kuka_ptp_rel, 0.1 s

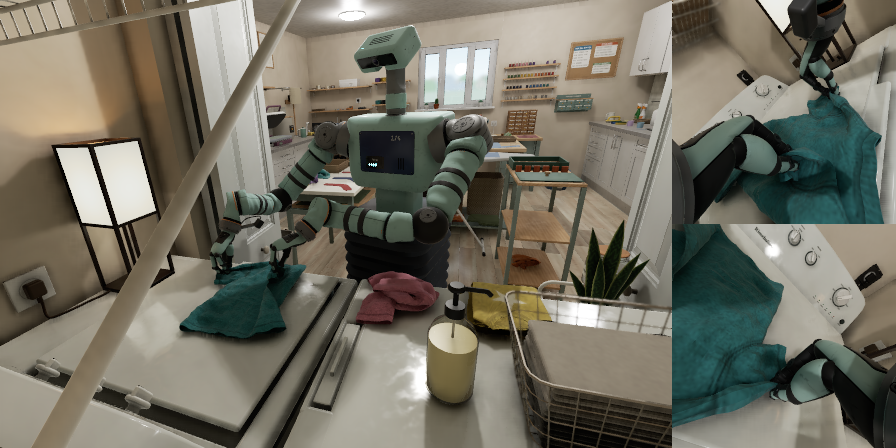R joints 23 37 -12 99 56 -89 47, 519 -297 25, -1 0 -100, 100 4 -1, 0, tips 10 30 105, 18 38 104, 5 42 105. L joints 56 9 -68 90 27 -81 97, 463 -141 47, 25 -20 -95, -90 32 -30, 0, tips 13 -33 106, 19 -42 105, 3 -40 106. Torso joints 342. Base. Camera 1013 470 470, -76 -55 -35, -57 82 -6

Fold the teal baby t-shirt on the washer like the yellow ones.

L: PTP_REL {A1 -0.31, A2 0.97, A3 -0.35, A4 0.78, A5 -1.09, A6 2.25, A7 -0.21}
